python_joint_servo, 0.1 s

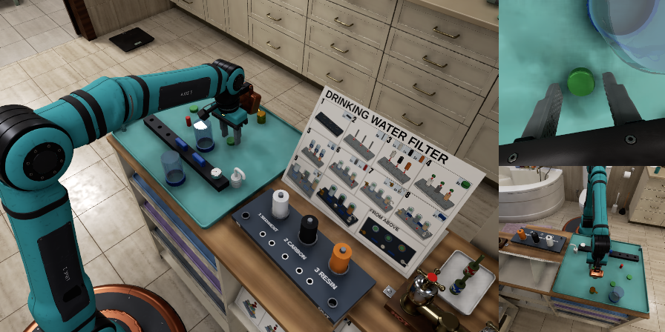R joints 3 9 103 0 68 7, 728 -31 31, 0 0 -100, 18 98 0, 46. Camera 48 -571 844, 55 38 -74, 54 -84 -3
arm.servo_j([0.046, 0.160, 1.792, -0.001, 1.187, 0.130])
arm.gripper.move(0.046)

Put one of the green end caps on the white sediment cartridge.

arm.servo_j([0.048, 0.163, 1.806, -0.001, 1.170, 0.129])
